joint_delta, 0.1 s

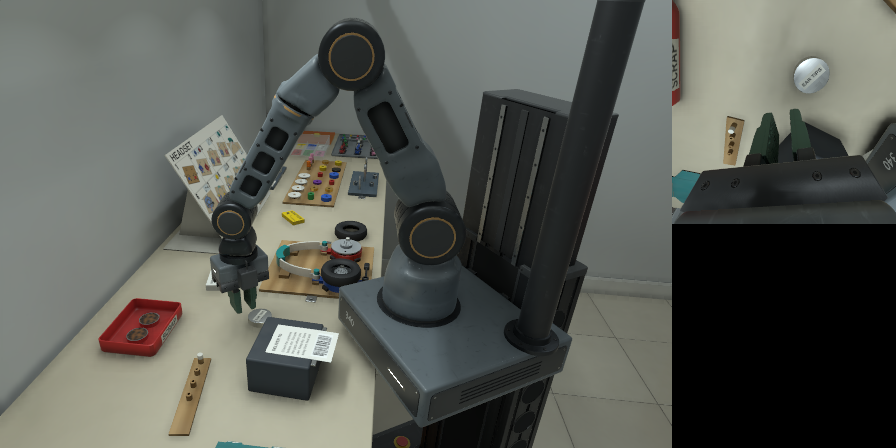R joints 28 21 130 0 30 -125, 361 -158 73, -1 0 -100, -99 -13 1, 18. Torso joints 503. Base. Camera 531 601 621, -39 -81 -44, -91 42 3

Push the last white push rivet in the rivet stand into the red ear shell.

R425538438499519526500 B500500500
